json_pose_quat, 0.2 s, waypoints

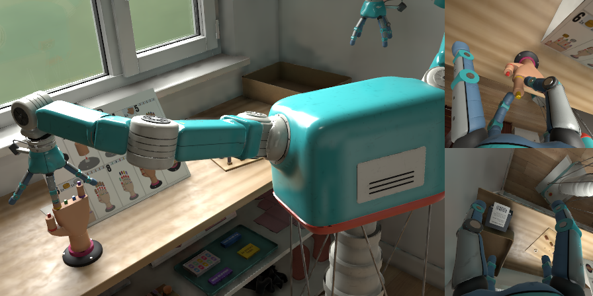R 437 -324 328, 0 0 -100, 0 100 0, 126, tips 0 -73 123, 72 0 123, 0 72 123, -72 0 123. L 132 751 196, 1 1 -100, 100 2 1, 27, tips 0 21 123, 91 0 113, 0 -20 123, -92 0 112. Base. Camera -936 692 797, 84 -28 -46, -35 -93 -7
{"right": {"position": [0.437, -0.324, 0.328], "rotation": [0.001, 0.000, -1.000, 0.000], "gripper": 0.126, "thumb": [0.000, -0.073, 0.123], "index": [0.072, 0.000, 0.123], "middle": [0.000, 0.072, 0.123], "ring": [-0.072, 0.000, 0.123]}, "left": {"position": [0.132, 0.751, 0.196], "rotation": [0.000, -0.701, -0.713, -0.009], "gripper": 0.027, "thumb": [0.000, 0.021, 0.123], "index": [0.091, 0.000, 0.113], "middle": [0.000, -0.020, 0.123], "ring": [-0.092, 0.000, 0.112]}, "base": [0.000, 0.000, 0.000]}

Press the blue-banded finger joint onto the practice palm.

{"left": {"position": [0.133, 0.749, 0.220], "gripper": 0.028, "thumb": [0.000, 0.020, 0.123], "index": [0.096, 0.000, 0.108], "ring": [-0.096, 0.000, 0.109]}}
